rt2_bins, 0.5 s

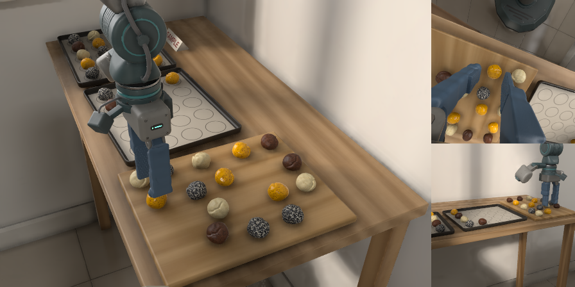R 495 -11 68, -1 0 -100, -8 100 0, 43. Camera 353 -584 555, 34 73 -59, 91 -42 0

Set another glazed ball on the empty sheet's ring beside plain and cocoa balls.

0 130 129 108 128 128 128 133
